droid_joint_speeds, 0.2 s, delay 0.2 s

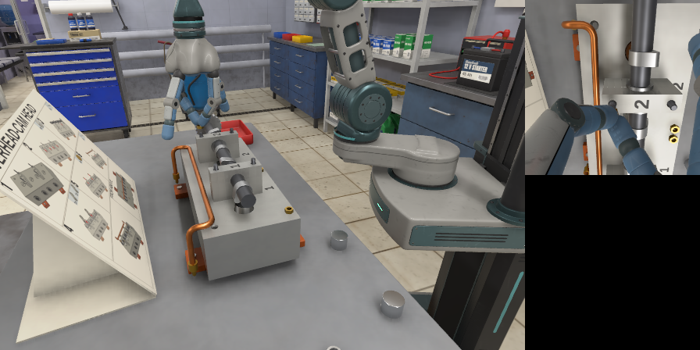R joints 16 -36 12 82 -1 86 -137, 576 81 200, 1 0 -100, -92 39 -1, 0, tips 0 -6 156, 98 0 155, 0 6 157, -99 0 156. Torso joints 544. Base. Camera 386 738 413, 8 -88 -47, -100 -8 -3

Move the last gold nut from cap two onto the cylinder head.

[-0.02, 0.23, -0.23, 0.30, -0.10, -0.03, 1.44, 1.00, 0.000, 0.000, 0.000, 0.000, 0.000, 0.000, 0.000, 0.000, 0.000, 0.000, 0.000, 0.000, 0.000, 0.000, 0.000, 0.00]
